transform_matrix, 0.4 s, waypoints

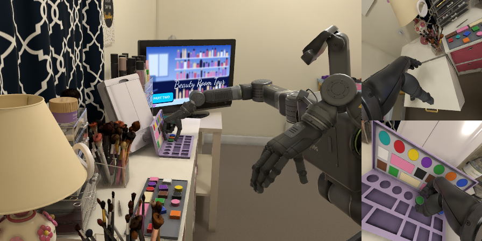R 486 -598 27, 11 19 -98, 94 -33 4, 18, tips 15 24 124, 15 70 126, 6 43 74, -10 40 66, -21 39 59. L 444 306 228, 0 0 -100, -100 0 0, 96, tips 15 12 123, 21 -106 124, 4 -106 125, -13 -107 122, -28 -104 102. Camera 837 956 568, -24 -93 -28, -97 24 3
right matrix: 0.317 0.942 0.109 0.486 0.925 -0.333 0.186 -0.598 0.211 0.042 -0.976 0.027; gripper: 0.018; thumb: 0.015 0.024 0.124; index: 0.015 0.070 0.126; middle: 0.006 0.043 0.074; ring: -0.010 0.040 0.066; little: -0.021 0.039 0.059
left matrix: -0.001 -1.000 -0.001 0.444 -1.000 0.001 0.000 0.306 0.000 0.001 -1.000 0.228; gripper: 0.096; thumb: 0.015 0.012 0.123; index: 0.021 -0.106 0.124; middle: 0.004 -0.106 0.125; ring: -0.013 -0.107 0.122; little: -0.028 -0.104 0.102

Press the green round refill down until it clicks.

right matrix: 0.319 0.943 0.099 0.481 0.924 -0.333 0.190 -0.597 0.212 0.031 -0.977 0.040; little: -0.021 0.039 0.060
